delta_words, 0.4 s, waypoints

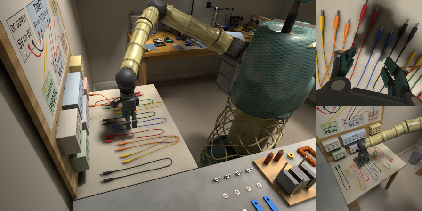R -127 614 682, -1 100 0, -35 0 94, 78. Base. Camera 676, 2 61 80, 100 -3 0

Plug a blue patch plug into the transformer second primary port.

R left 21 down 6 near 3 cw 1 close 40 B500500500
